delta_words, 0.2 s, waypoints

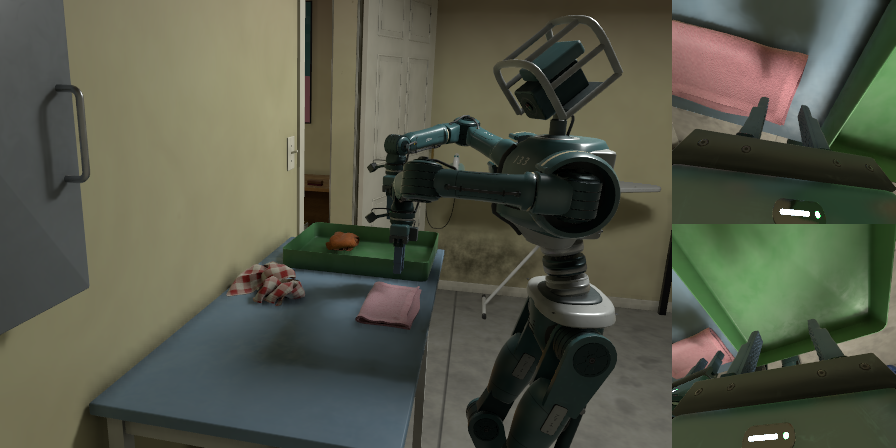R 186 400 1713, 0 100 -1, 39 1 92, 65. L 179 497 1478, -4 99 -14, 23 14 96, 42. Base. Camera 561, 0 25 97, 100 -2 0

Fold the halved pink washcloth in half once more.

R right 0 L left 4 down 35 near 2 ccw 1 B500500500
